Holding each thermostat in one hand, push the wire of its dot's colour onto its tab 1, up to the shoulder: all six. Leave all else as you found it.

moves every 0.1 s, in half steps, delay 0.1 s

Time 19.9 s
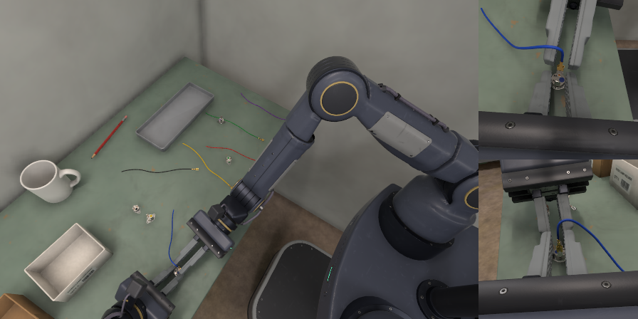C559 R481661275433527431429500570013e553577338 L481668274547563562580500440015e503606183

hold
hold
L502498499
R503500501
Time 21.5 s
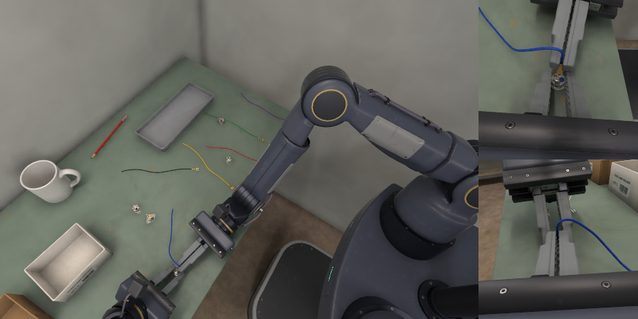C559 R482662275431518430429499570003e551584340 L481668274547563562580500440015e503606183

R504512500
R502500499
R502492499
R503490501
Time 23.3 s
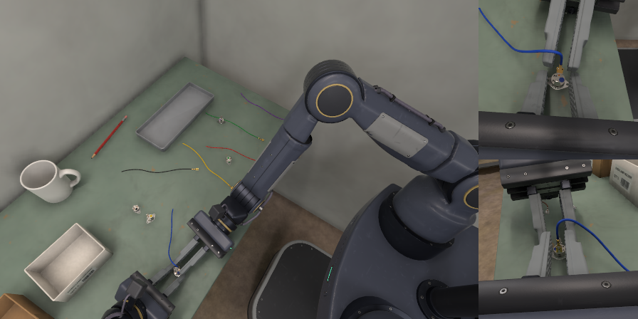C559 R481662275432525431429500570014e552579339 L481668274547563562580500440023e503606183

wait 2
R518492516 L486490480
R535484532e514476520 L469480457497500499500e506504493
R549474550502502499500e524458529 L459466448490494498500e507496490
R554468555505504496500 L459458455480486496500
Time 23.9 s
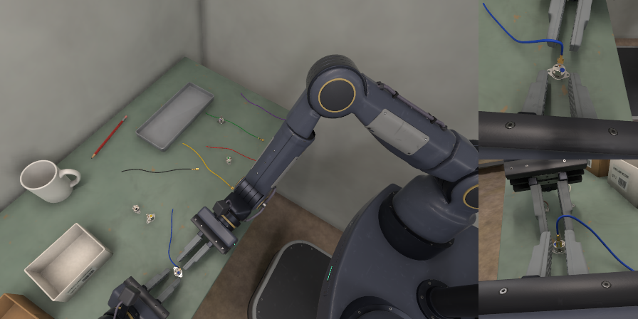C559 R484661278432525431429500570014e554577341 L477666270547563562580500440023e504606182

R541470547511514486500 L471464476468474497500
R527480534517526475510 L487476500459466497507
R520488524519532465500 L494484511456460500500
R517492523517532459500 L496486515456456505500
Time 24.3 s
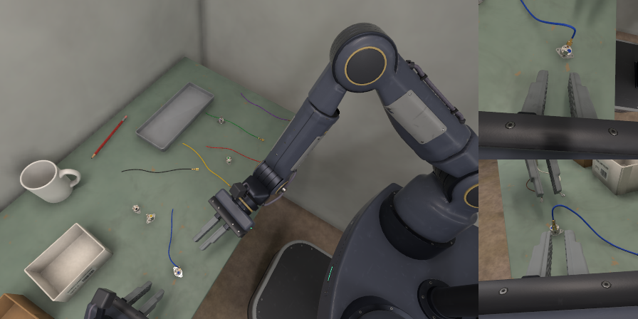C559 R493655288428537441437501577014e561563343 L471659264539575554589486456023e504595182

R518492525511532457500 L494486520458454510500
R520494528506530460500 L494486525462456513500
R519496533504528461500 L494486531465456516500
R519500537503528459500e525468487 L496486535471454518500
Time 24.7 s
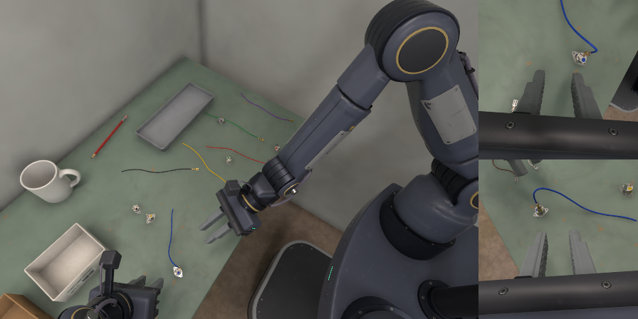C559 R496654293432562461458510590024e568548335 L469657268518591538598484492030e504576189

R520500539503530459500e521476497 L495488537475454522500
R520500544503530459500e517490518 L496490539481456526500
R521504545501530460500e512502536 L499490540488458527500
R521504550504532461500 L500492538494460525500
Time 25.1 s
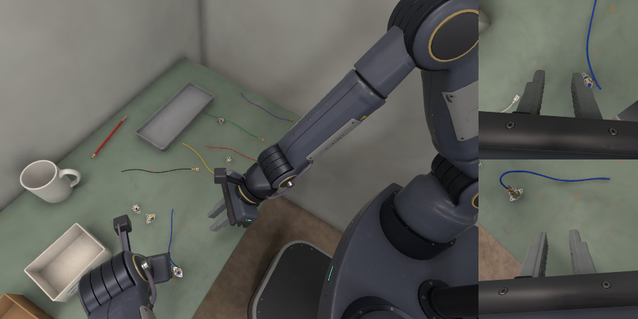C559 R500654301448581475483518597024e573543335 L468655276493597523597501526030e506560203

R520504548504532461500 L499494536500464524500
R522504547506532460500e495518528 L498496534503466525500
R522506547506532460500e490526527 L499496531507468525500
R522506547504532461500e485530525 L501496530511472524500
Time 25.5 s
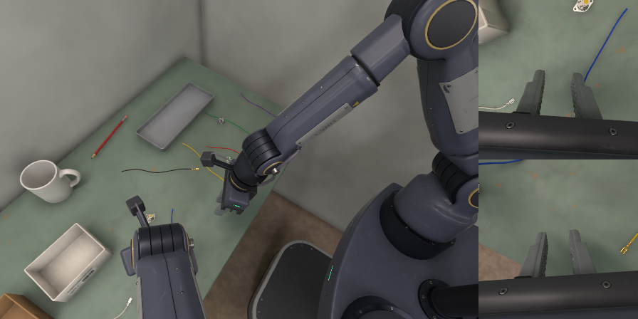C559 R504655311469594488511517598024e574545341 L467654284471594516585518550030e508552216

R520506544501532460500e480534523 L502498528512474521500
R519506542500534462500e477540526 L502498528514476520500
R517508543498534461500e478548528 L502502528518478520500
R517508541494534463500e478556534 L502502528520480519500
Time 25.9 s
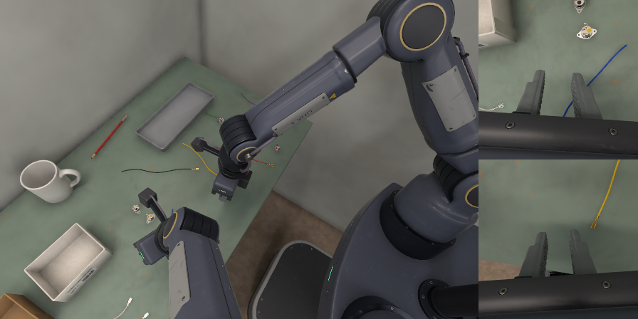C559 R508657321495600493538508592024e570552347 L467653290453587517570525567030e510549226

R517510536491534467500e482562543 L502502528524478520500
R515512533488534470500e487566548 L502502532528478518500
R512520525489528476500e490566544 L501510535534478517500
R508522516491520484500e493556534 L496514539541478517500
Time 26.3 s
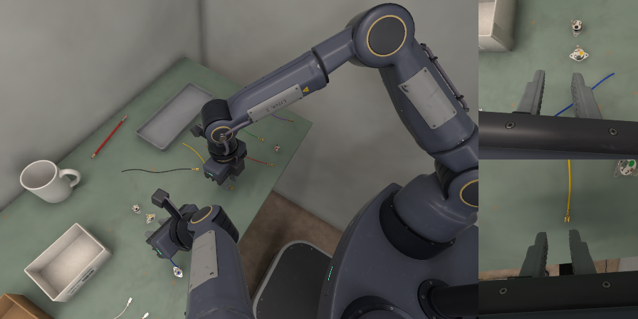C559 R511659329517597486561501579024e567564355 L467654296439576522556521580030e507553229

R505514506494510492500e498534519 L493522536538484511500
R503504503 L489528529531488506500
L491520515518494501500
hold
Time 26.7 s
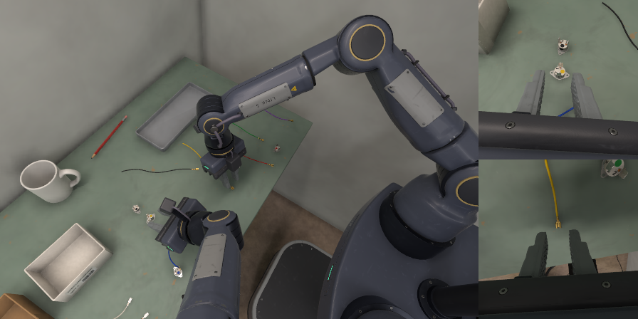C559 R511662331523595479568500573024e566571360 L465659304430564532543503590030e499566230

hold
hold
R502510499501500502491 L493512503501500502497
R502522499 L484524508
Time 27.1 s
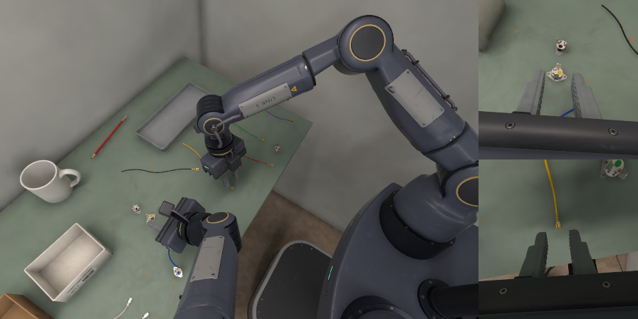C559 R511662331523595479568500573024e566571360 L464660304430563533543500590030e498568230

R503530501500498500500 L480528509500500500500
R503528501 L482526508
R504522500 L487520506
R502512499 L493512503
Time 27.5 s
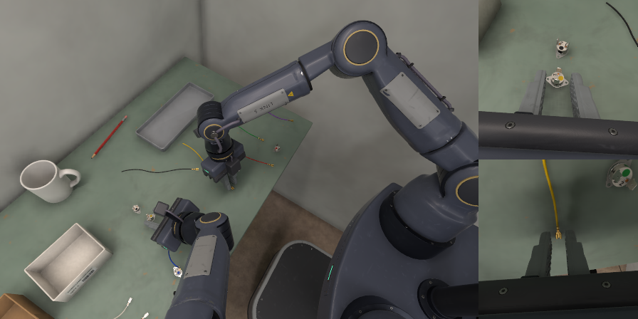C559 R512668331523595479567500574015e565574360 L460666306430563533543500590027e496573232

R502504499 L499504503
hold
hold
L502498499
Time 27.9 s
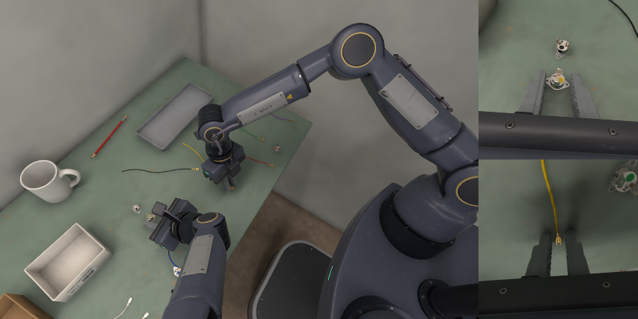C559 R512669331523595479567500574015e565575360 L459668307430563534543500590027e495575232

R502500499500500500485 L502498499500500500473
hold
hold
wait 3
R502496499 L502494499
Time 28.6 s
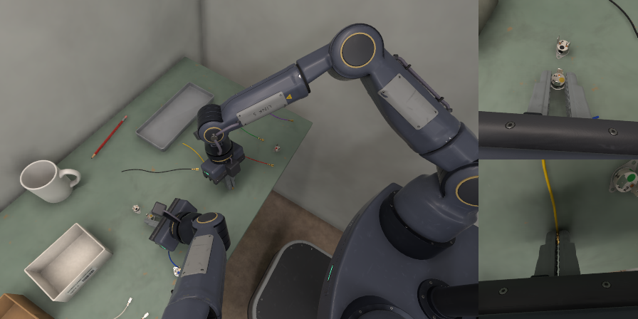C559 R511669331523595479567500574003e565575360 L459668307430563533543500590015e495575232

R499476494 L500478496500502500500
R493452485502496504500 L499460494500508500500
R487444475509480511500 L495460489498526496500
R481452467518464520500 L493472485497542493500
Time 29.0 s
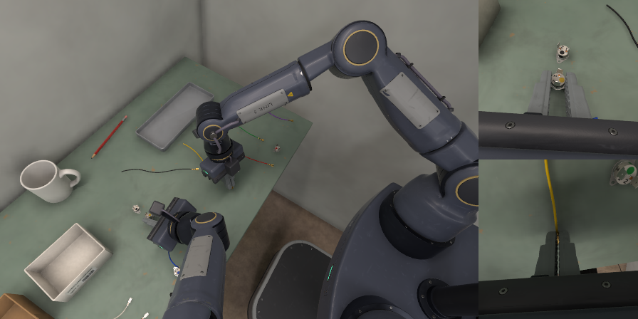C559 R511665330522595480567500575002e565573360 L459664306431563535545500589015e497571230

R476464463525452526500 L491482480494552492500
R475474465527448530500 L492486477491554489500
R475478465526448532500 L494488472489554490500
R472480462522452534500 L496492467488554492500
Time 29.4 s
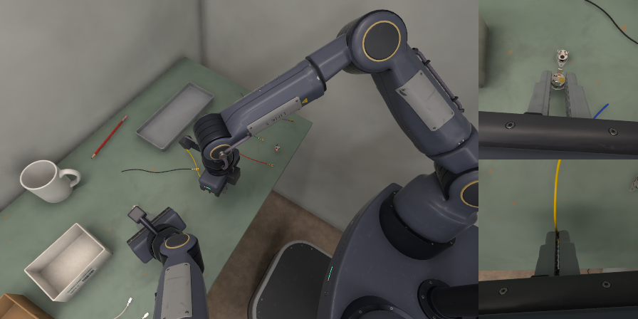C559 R506657323508600501540496592002e565563351 L457659303450569553573500569015e501562219

R467482456520452535500 L499496459490558493500
R464484455517452536500 L502500455496558495500
R462486451511450539500 L506504451502558499500
R461488454508450541500 L510508449510558502500
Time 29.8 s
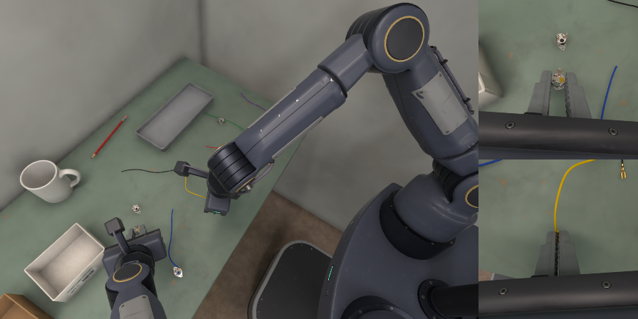C559 R498654314480597514508487599002e566556343 L456659294477574563594500534015e504559214

R460492457500450539500 L514512449513556500500
R458494456494448540500 L516514449515556500500
R457498458486450537500 L516516458514552498500
R456500456479450536500 L516518462513548499500
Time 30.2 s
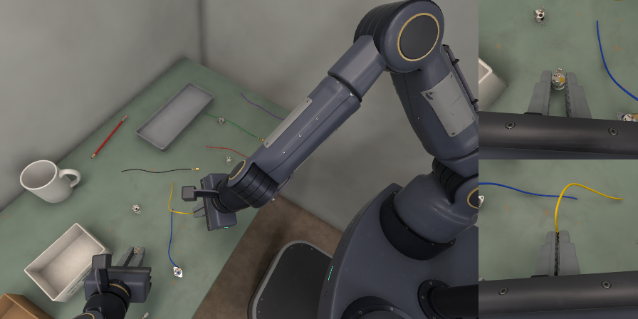C559 R489652304450586503475482595002e567553341 L458661283505568573600500493015e501570202

R456502461475452531500 L513518476508538498500e482556499
R455504464469452529500 L509520485504528498500
R453508464466454527500 L506520493499516498500
R451510465463456524500 L505518497500508500500
